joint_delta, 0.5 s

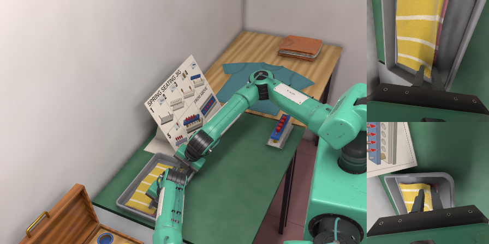R joints 89 40 -100 107 -122 75 -8, 646 -177 25, 46 -7 -88, -88 12 -47, 18. L joints 88 23 -98 95 61 -71 -18, 673 31 24, 46 -6 -89, -88 12 -46, 18. Torso joints 485. Base. Camera 171 901 1200, 30 -73 -62, -94 -33 -6

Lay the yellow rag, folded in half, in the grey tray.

R544517538558596569499540 L543523538562585426499540 B500500500
